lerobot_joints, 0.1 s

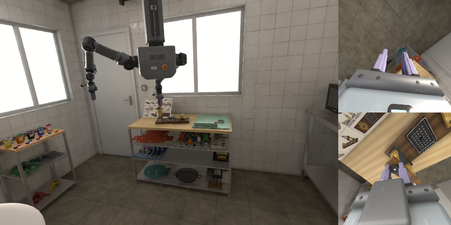R joints 88 8 -130 79 -49 5 -142, 488 -76 225, 0 0 -100, -81 -59 0, 25. L joints 31 126 -71 117 -47 13 2, 169 619 416, 0 0 -100, 100 0 0, 40. Torso joints 764. Base. Camera -1606 239 655, 95 -19 -25, -21 -97 -7
{"right_j1.pos": 87.6, "right_j2.pos": 7.9, "right_j3.pos": -130.3, "right_j4.pos": 79.1, "right_j5.pos": -49.4, "right_j6.pos": 4.7, "right_j7.pos": -142.3, "right_grip.pos": 27, "left_j1.pos": 31.3, "left_j2.pos": 125.9, "left_j3.pos": -71.1, "left_j4.pos": 117.5, "left_j5.pos": -47.2, "left_j6.pos": 12.7, "left_j7.pos": 2.3, "left_grip.pos": 43, "t1.pos": 764.1, "forward.pos": 0.0, "left.pos": 0.0, "turn_left.pos": 0.0}

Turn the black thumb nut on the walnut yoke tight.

{"right_j1.pos": 87.5, "right_j2.pos": 8.0, "right_j3.pos": -130.1, "right_j4.pos": 79.1, "right_j5.pos": -49.6, "right_j6.pos": 4.6, "right_j7.pos": -141.6, "right_grip.pos": 19, "left_j1.pos": 31.3, "left_j2.pos": 125.9, "left_j3.pos": -71.1, "left_j4.pos": 117.5, "left_j5.pos": -47.2, "left_j6.pos": 12.7, "left_j7.pos": 2.3, "left_grip.pos": 43, "t1.pos": 764.2, "forward.pos": 0.0, "left.pos": -0.1, "turn_left.pos": 0.0}
